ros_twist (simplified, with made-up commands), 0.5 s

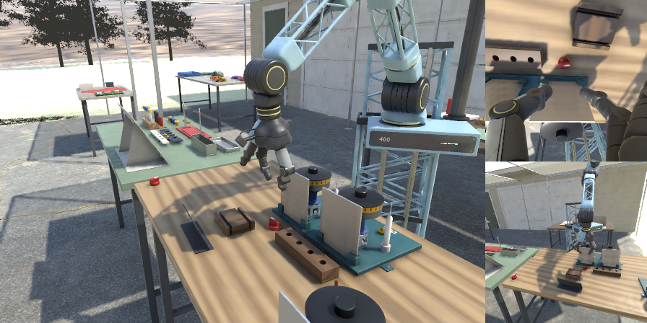R 620 -345 1017, -13 5 -99, -66 -75 5, 47, tips 0 -36 176, 30 125 157, 0 34 178, -30 124 157. Base. Camera 1430 -121 1362, -88 -34 -33, -36 93 -3

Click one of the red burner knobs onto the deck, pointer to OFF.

twist: {linear: {x: 0.005, y: -0.002, z: -0.164}, angular: {x: 0.02, y: 0.01, z: -0.02}}
gripper: {position: 0.047}
thumb: {thumb_x: 0.000, thumb_y: 0.000, thumb_z: 0.000}
index: {index_x: 0.000, index_y: 0.000, index_z: 0.000}
middle: {middle_x: 0.000, middle_y: 0.000, middle_z: 0.000}
ring: {ring_x: 0.000, ring_y: 0.000, ring_z: 0.000}
cmd_vel: {linear: {x: 0.000, y: 0.000}, angular: {z: 0.000}}
